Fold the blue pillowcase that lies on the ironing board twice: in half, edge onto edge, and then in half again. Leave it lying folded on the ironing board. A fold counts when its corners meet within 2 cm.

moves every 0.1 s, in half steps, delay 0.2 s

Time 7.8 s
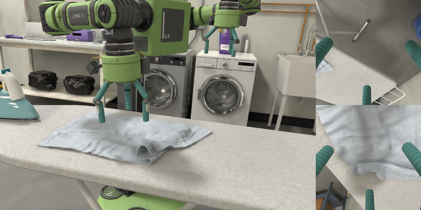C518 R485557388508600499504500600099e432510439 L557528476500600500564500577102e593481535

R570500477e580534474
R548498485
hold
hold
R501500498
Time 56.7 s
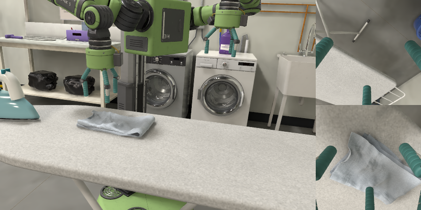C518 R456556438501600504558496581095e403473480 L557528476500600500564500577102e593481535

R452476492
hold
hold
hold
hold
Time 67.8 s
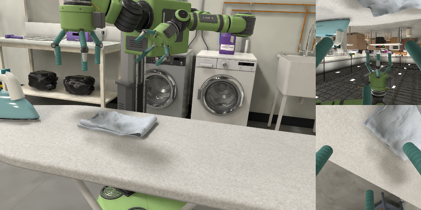C518 R451532414500600500557500582101e408475469 L487532470443553438582540458102e587503527

done
